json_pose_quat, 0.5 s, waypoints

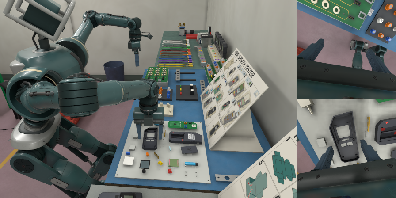R 423 -208 26, 0 0 -100, 99 -12 0, 70. L 388 343 146, 0 0 -100, 0 -100 0, 110. Base. Camera 403 -881 567, 3 87 -49, 100 -6 -5
{"right": {"position": [0.423, -0.208, 0.026], "rotation": [0.001, -0.749, -0.663, 0.002], "gripper": 0.070}, "left": {"position": [0.388, 0.343, 0.146], "rotation": [0.000, -1.000, -0.001, 0.000], "gripper": 0.110}, "base": [0.000, 0.000, 0.000]}

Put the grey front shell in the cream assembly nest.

{"right": {"position": [0.424, -0.209, 0.018], "rotation": [0.000, -0.749, -0.663, 0.001]}}
